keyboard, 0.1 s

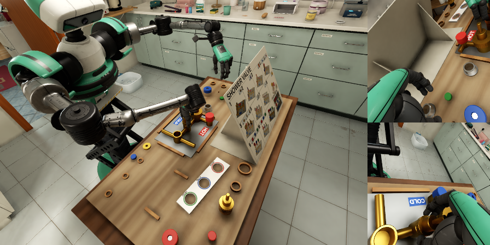R -32 528 560, 0 100 0, -25 0 97, 36, tips 15 21 124, 24 72 126, 6 72 125, -10 40 66, -21 39 59. L 144 460 817, 0 100 0, -42 0 91, 47, tips 15 -15 124, 23 -77 125, 6 -78 125, -10 -40 66, -21 -39 59. Base. Camera 604, -6 69 72, 100 8 0

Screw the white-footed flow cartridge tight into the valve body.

R> e5 x7 thumb 0 -1 0 index 0 -2 0 middle 0 -2 0
